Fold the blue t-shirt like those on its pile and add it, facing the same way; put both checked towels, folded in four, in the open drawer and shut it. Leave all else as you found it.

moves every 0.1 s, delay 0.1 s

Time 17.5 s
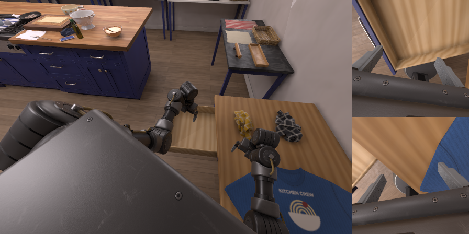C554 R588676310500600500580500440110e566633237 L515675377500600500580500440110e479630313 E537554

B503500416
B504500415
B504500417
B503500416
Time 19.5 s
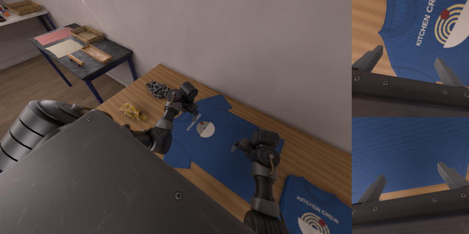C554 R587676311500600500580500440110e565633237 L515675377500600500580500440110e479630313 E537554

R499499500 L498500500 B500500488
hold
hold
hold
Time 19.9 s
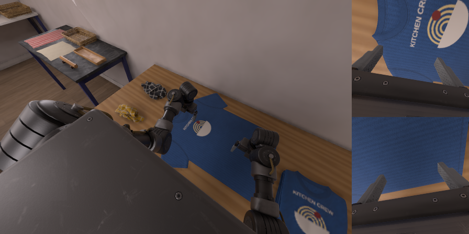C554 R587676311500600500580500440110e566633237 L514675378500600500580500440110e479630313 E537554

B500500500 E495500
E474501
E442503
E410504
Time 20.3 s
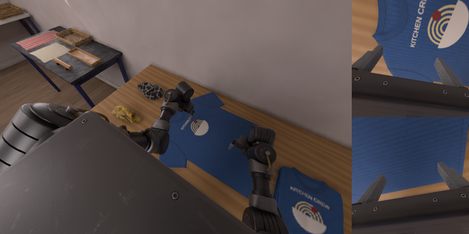C554 R579676319500600500585500448110e565633244 L500675379500600500585500448110e471630311 E532555

E391505
E391505
E410504
E443503
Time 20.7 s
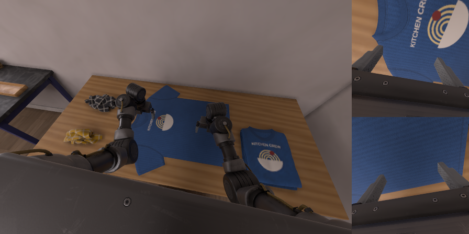C555 R528675347500600500600500494110e551632274 L431674362500600500600500494110e437629289 E503556

hold
hold
hold
hold
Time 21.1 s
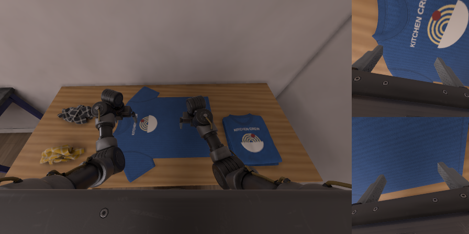C556 R521675349500600500600500500110e548632277 L423674358500600500600500500110e434629285 E500556

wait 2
R503502504501507500496 L497503500501493500496
R507505509502513501492 L494506500502486500492
R508506510502515501500 L492507499502484500500
R509506509502516501493 L492508499502483500490
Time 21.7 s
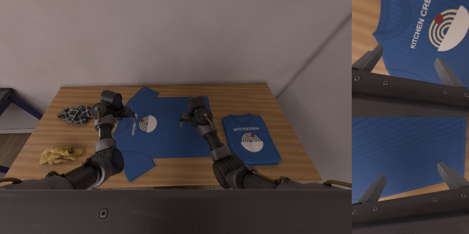C556 R523677352499600502599501484102e549632278 L421676358500600502599500517102e432631283 E500556

R510506508501515500500 L493508500502484500500
R510506507502515500496 L493507500502484500496
R511507506502515501500 L493508499502483500500
R511508504502515501496 L493508499502484500496
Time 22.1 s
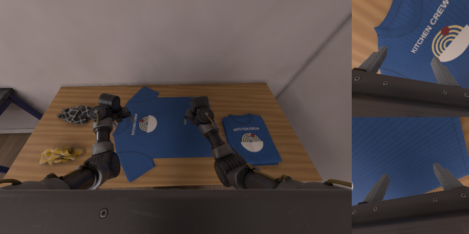C556 R527680355499600504593502465094e551632279 L418679358499600504592499538094e429632280 E500556

R511507503502515500500 L492508499502484500500
R512507502502516500496 L492508499501483500496
R513508500500517501500 L493509498501483500500
R513509499499517501496 L493509496500483500496
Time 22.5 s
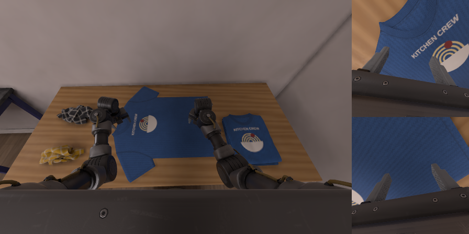C556 R533683356500600506580504440086e553633278 L414683358498600506578498563086e426633278 E500556

R514508498499517500500 L493509495499483499500
R515508497499518500495 L493509495499483499495
R515509496499518501500 L493509493499482499500
R516509495499518501496 L493509491499482499496
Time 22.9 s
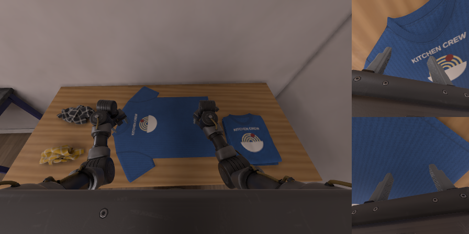C556 R539687355500600505564504423077e555633277 L411687355498600504561498579077e425634276 E500556

R516509495499517500500 L493510490499482499500
R517510494499517500496 L493510489499482499496
R517510492499518500500 L493510489499483499500
R518510491498518500495 L493510488499483499495
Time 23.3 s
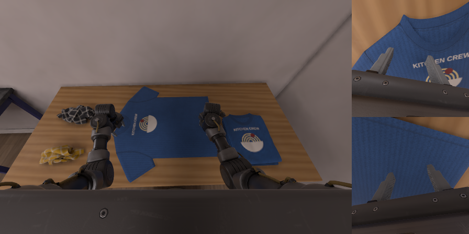C556 R547692352501600503537502407069e557634275 L408692351499600502534499594069e424635273 E500556

R519511490498517501500 L493510487499482500500
R520511489499517501496 L493510486499482500496
R520511488499518500500 L493510486500483499500
R518510488499517500500 L494510486500484499500
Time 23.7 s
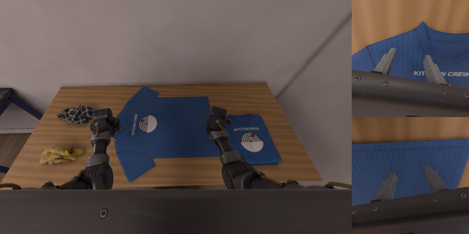C556 R554696348500600501515501401060e558636272 L405696345499600500510500599060e425637269 E500556

R511506492499510500500 L497506492499490500500
L499502497
L499500500500500500500
hold
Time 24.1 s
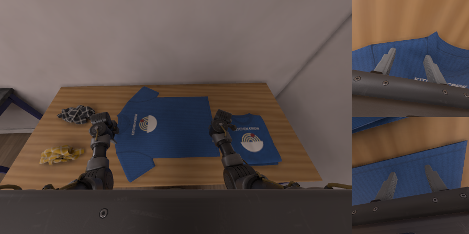C556 R558698346500600500502500400060e559636271 L404698342500600500498500600060e425637268 E500556

R500500500
R501501500 L501500500
R502504500 L502504500
R502508500 L503508500
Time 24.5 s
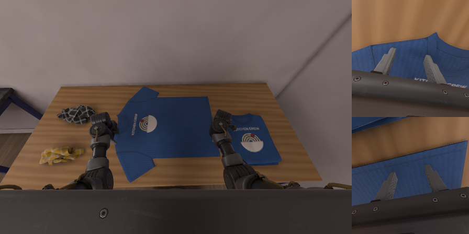C556 R559699346500600500502500400060e558636271 L404699343500600500498500600060e425637268 E500556

R502509500 L503509500
R501508500 L502508500
R501507500 L501507500
R500506500 L500506500
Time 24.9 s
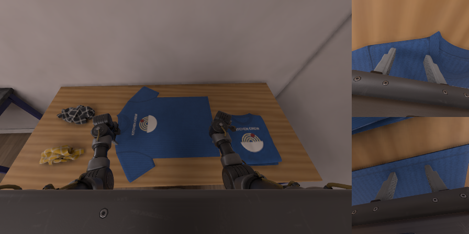C556 R559703346500600499502499400060e557636272 L405703342500600500498500600060e425637268 E500556

R500505500 L500505500
R500504500 L500505500
R500504500 L500504500
R500503500 L500503500
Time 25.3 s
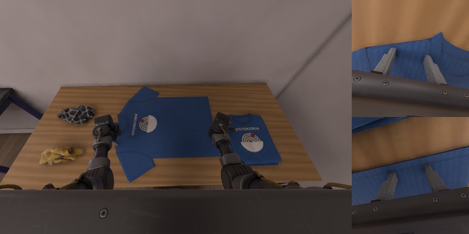C556 R559705346500600500502500400060e556636272 L405705343500600500498500600060e425637269 E500556

hold
hold
R500502500500500500493 L500502500500500500493
hold
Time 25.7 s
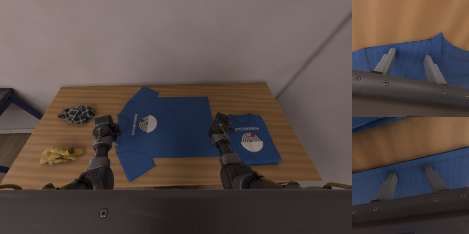C556 R559705346500600500502500400060e556636272 L405705343500600500498500600060e425637269 E500556

hold
hold
R500502500500500500493 L500502500499500500493
hold
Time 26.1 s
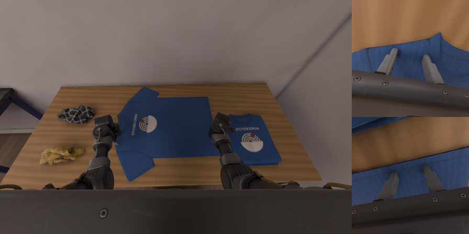C556 R559705346500600500502500400046e556636272 L405705343500600500498500600046e425637269 E500556

hold
hold
R500502500500500500494 L500502500500500500494
hold
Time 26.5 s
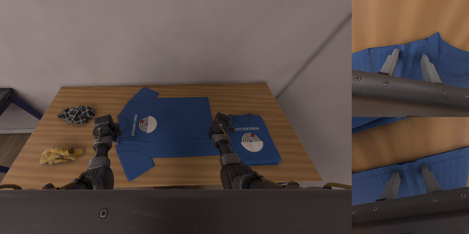C556 R559705346500600500502500400041e556636272 L405705343500600500498500600040e425637269 E500556

L500502499
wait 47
R500502500500500500493 L500502499500500500493
hold
hold
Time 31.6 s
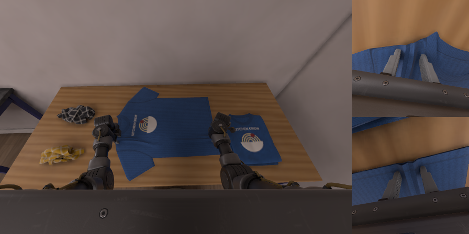C556 R559705346500600500502500400040e556636272 L405705343500600501498499600034e425637269 E500556

hold
R501502499499500500493 L500502500499500500493
hold
hold
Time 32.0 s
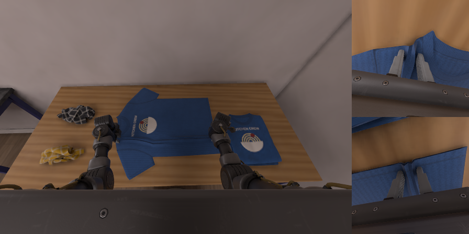C556 R559705346500600500502500400027e556636272 L405705343500600500498500600027e425637269 E500556

hold
R500502500500500499493 L500502500500499500493
hold
hold
hold
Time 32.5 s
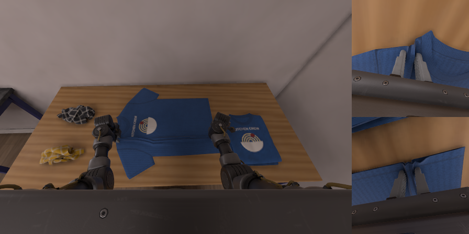C556 R559705346500600500502500400020e556636272 L405705343500600500498500600020e425637269 E500556

R501502500500500500493 L500502499500501500493
hold
hold
hold
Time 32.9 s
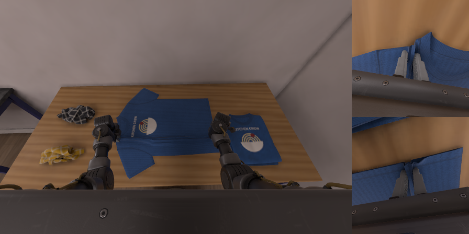C556 R559705346500600500503500400013e556636272 L405705343500600501498499600013e425637269 E500556

R500502499500500500495 L500502499499499500495
hold
hold
hold
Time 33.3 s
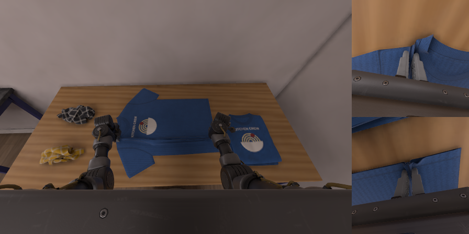C556 R559705346500600501503501400008e556636272 L405705343500600500498500600008e425637269 E500556

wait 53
R501494500502501500500 L499495501502500501500
R502486502504501499500 L499487502504500502500
R502481503505500499500 L499481502505500503500
R501479503506500499500 L499478503506500503500
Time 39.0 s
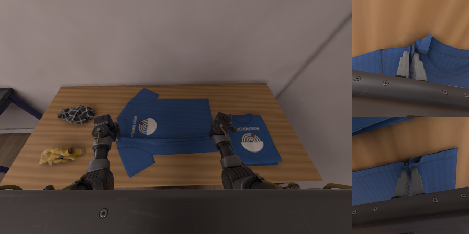C556 R560698347501600507502507400008e558637269 L404698343497600506498494600008e425638265 E500556

R501476505509500498500 L499476505508500504500
R501474507510500498500 L499474508509500505500
R500471509511500499500 L499471510510500505495
R500470511512501498500 L499469511511500505500
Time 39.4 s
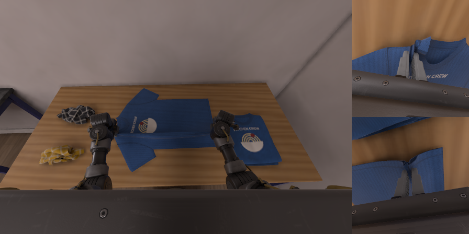C556 R560686350504597523502522403008e562639264 L404686347490597520499479598006e424639260 E500556

R499469513512501498500 L499468512511499505500
R500468514511500498500 L500469513510499504500
R500468514512500499500 L500468515512500504500
R500468515513500500500 L500468515513500503500
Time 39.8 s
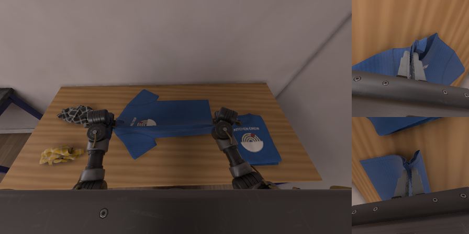C556 R560674355506592538502537407008e568639264 L404674352484593535499465594005e420639258 E500556

R500468515514500501500 L499468515513500503500
R500467515514500501500 L499467515514500503500
R500467516514500500500 L499467516514500503500
R500466517514500500500 L500467517514500503500e484497500
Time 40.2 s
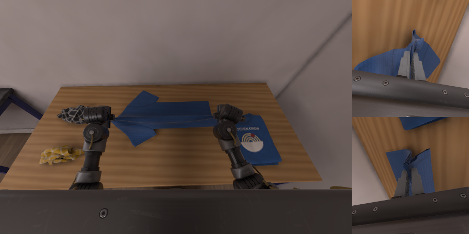C556 R560660362505583556502556417008e567639263 L404660359481583552501447585005e416639257 E500556

R500466518514500500500 L499466518514500503500e481495501
R500465519514501500500e494499503 L499465518514501503500e481494504
R500464519514501500500e492499504 L499464519514500503500
R500467517513500500500e487500503 L499466518513500502500
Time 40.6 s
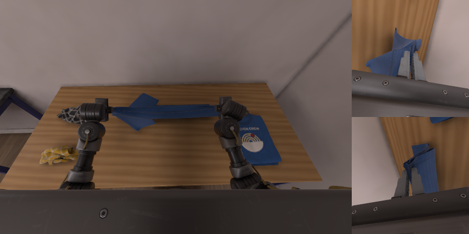C556 R559644370505569572501572431008e564639264 L404644367477569568504431572005e406636259 E500556

R500480510508500500500e489500501 L499480511508500501500
Re497500500 L500494503503500501500
R500499500
hold
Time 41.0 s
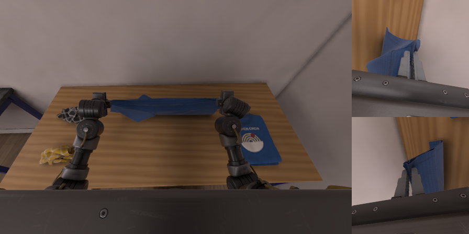C556 R559639373505564576501577436008e562638265 L404639370476564573505426567005e404635260 E500556

hold
hold
hold
hold
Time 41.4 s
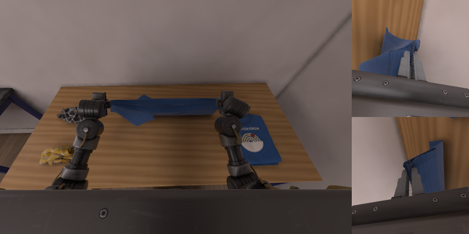C556 R559639373505564576501577436008e562638265 L404639370476564573505426567005e404635260 E500556

hold
hold
hold
hold
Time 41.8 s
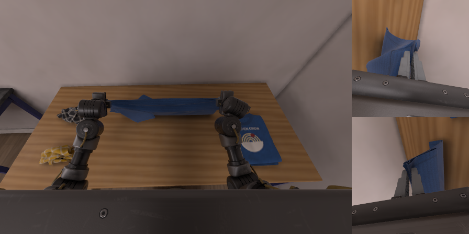C556 R559639373505564576501577436008e562638265 L404639370476564573505426567005e404635260 E500556

hold
hold
L500499500
hold
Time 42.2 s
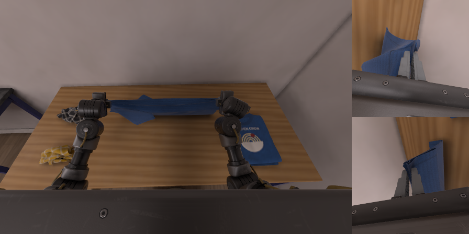C556 R559639373505564576501577436008e562638265 L404639370476564573505426567005e404635260 E500556

hold
hold
hold
hold
hold
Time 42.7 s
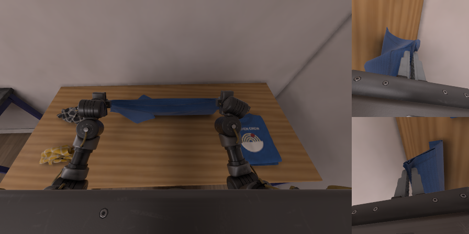C556 R559639373505564576501577436008e562638265 L404639370476564573505426567005e404635260 E500556

hold
hold
hold
hold
hold
